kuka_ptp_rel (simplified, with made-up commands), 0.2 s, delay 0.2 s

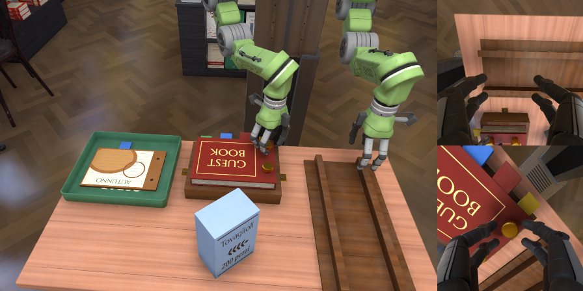R joints -26 -40 84 64 128 137 16, 383 -49 942, 0 0 -100, -75 66 0, 41, tips 18 -29 146, 18 28 147, -18 28 147, -18 -28 146. L joints 1 -34 85 62 64 -152 -116, 435 204 984, 0 -1 -100, 100 4 0, 79, tips 18 48 146, 18 -48 146, -18 -48 147, -18 48 146. Torso joints 774. Base. Camera 1095 -113 1609, -71 -9 -69, -12 99 0

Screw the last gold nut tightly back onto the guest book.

R: PTP_REL {A1 -0.03, A2 -0.71, A3 0.10, A4 0.55, A5 0.15, A6 -0.08, A7 -24.74}
R: GRIP(41.0)
L: GRIP(79.4)
